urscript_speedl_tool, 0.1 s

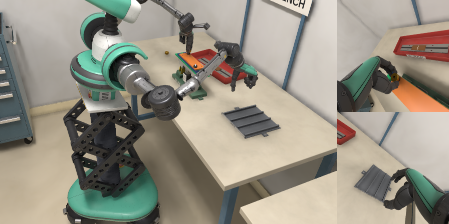R 327 676 1137, 1 100 0, 91 -1 40, 65, tips 15 6 125, 24 86 126, 6 87 125, -10 40 66, -21 39 59. L 127 708 1569, 0 100 1, -14 0 -99, 19, tips 15 -28 124, 24 -62 126, 6 -61 125, -10 -40 63, -21 -39 57. Base. Camera 1750, 1 58 81, 100 -2 0

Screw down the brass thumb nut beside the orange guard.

speedl(in_tool([0.000, 0.000, 0.000, 0.00, 0.00, 0.00]), a=5) # right
rq_move(81) # right
set_thumb([0.000, 0.000, 0.000]) # right
set_index([0.000, 0.000, 0.000]) # right
set_middle([0.000, 0.000, 0.000]) # right
set_ring([0.000, 0.000, 0.000]) # right
set_little([0.000, 0.000, 0.000]) # right
speedl(in_tool([0.000, 0.000, 0.000, 0.01, -0.01, 1.56]), a=5) # left
rq_move(245) # left
set_thumb([0.000, 0.000, 0.000]) # left
set_index([0.000, 0.000, 0.000]) # left
set_middle([0.000, 0.000, 0.000]) # left
set_ring([0.000, 0.000, 0.000]) # left
set_little([0.000, -0.005, -0.011]) # left
set_base([0.000, 0.000, 0.00])
